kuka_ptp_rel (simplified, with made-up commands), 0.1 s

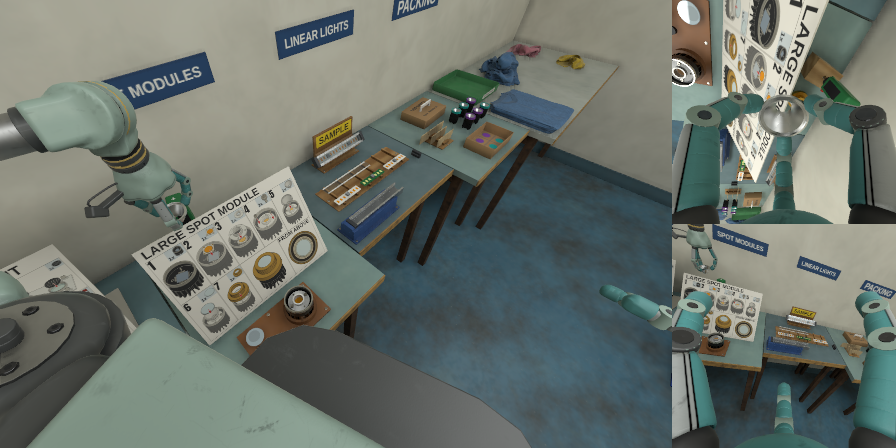R joints 16 29 31 132 -105 102 -130, 386 -218 485, 43 90 -8, 87 -44 -22, 142, tips 0 -82 147, 71 41 147, -71 41 147. L joints 71 100 -71 127 116 -103 -2, 302 506 331, 12 11 -99, -46 89 5, 47, tips 0 31 146, 27 -16 146, -28 -16 146. Torso joints 486. Base. Head 25 50. Camera 93 34 757, 58 27 -77, 42 -91 0

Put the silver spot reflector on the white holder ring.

L: PTP_REL {A1 -1.39, A2 -2.47, A3 -0.16, A4 1.63, A5 -1.36, A6 -0.39, A7 8.31}
L: GRIP(32.4)
